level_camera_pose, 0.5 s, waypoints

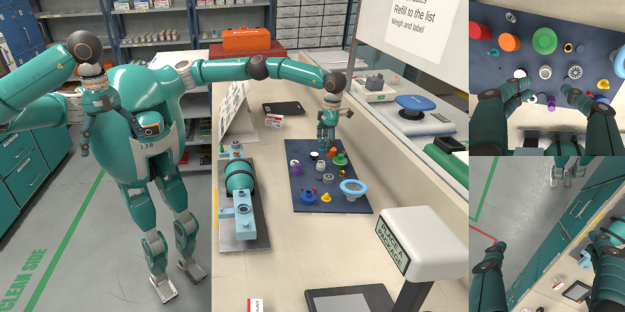R -334 369 669, 0 100 0, 76 0 65, 126, tips 0 -75 146, 12 74 147, -12 74 147. L 314 569 941, -1 100 1, 4 1 -100, 44, tips 0 31 146, 12 -30 146, -12 -30 146. Base. Camera 694, -2 54 84, 100 5 0
R416592417500600500576500565126t500500500i500500500m500500500 L578642485499600501504501400044t500500500i500500500m500500500 B500500500

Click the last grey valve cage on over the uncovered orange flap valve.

Lt500501499 B541475488
